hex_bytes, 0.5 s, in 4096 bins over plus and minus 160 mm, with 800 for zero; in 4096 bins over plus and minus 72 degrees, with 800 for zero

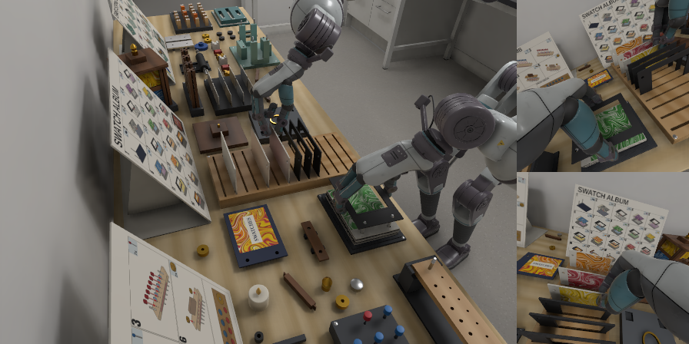R 33 542 759, 4 95 -30, -100 1 -8, 0, tips 21 45 153, 24 72 155, 9 54 92. L 229 583 557, -6 99 14, 96 2 29, 97, tips 21 2 154, 30 -117 155, 6 -114 155. Base. Camera 650, 0 67 74, 100 1 0

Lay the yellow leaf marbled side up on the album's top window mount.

809807805800800800FEB8008008008008008008008008007FA7F084C8008008004E6803811808800800800800800800800800800
